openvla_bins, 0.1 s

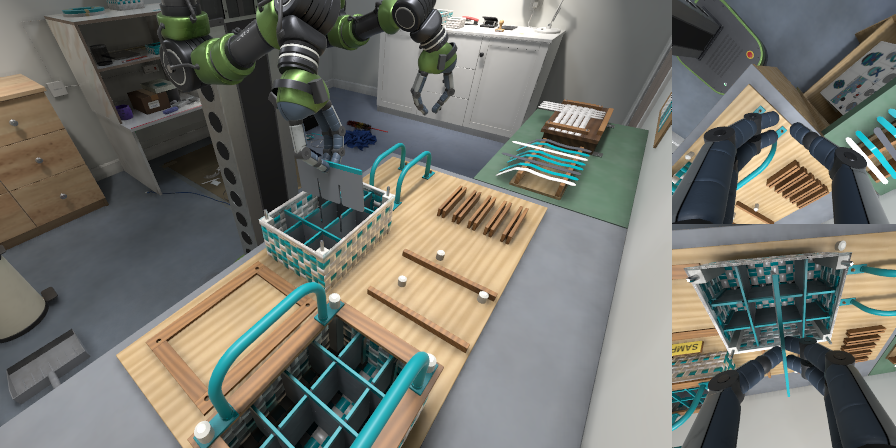R -16 -106 558, 31 79 53, 61 -59 53, 0, tips 0 -8 144, 12 7 146, -12 7 146. L 247 -307 854, 2 77 64, 100 -4 1, 12, tips 0 15 145, 12 -14 147, -12 -14 146. Base. Camera 1273, -3 -77 -64

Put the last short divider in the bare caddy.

128 131 131 128 128 128 0 128 128 128 128 128 128 128 128 128 128 128 128 128 128 128 24 128 128 128 128 128 128 128 128 128 128 128 128
